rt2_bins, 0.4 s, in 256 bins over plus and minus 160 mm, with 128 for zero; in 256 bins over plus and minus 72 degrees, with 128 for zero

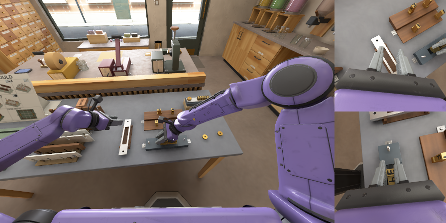R 414 45 901, -6 65 -76, 100 9 0, 21. L 472 253 997, 53 -36 -77, -57 -82 0, 33. Base. Camera 128 0 1458, 66 -1 -75, -1 -100 0

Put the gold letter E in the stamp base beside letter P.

0 127 128 124 128 128 128 254 128 128 128 128 128 128 165 128 128 128
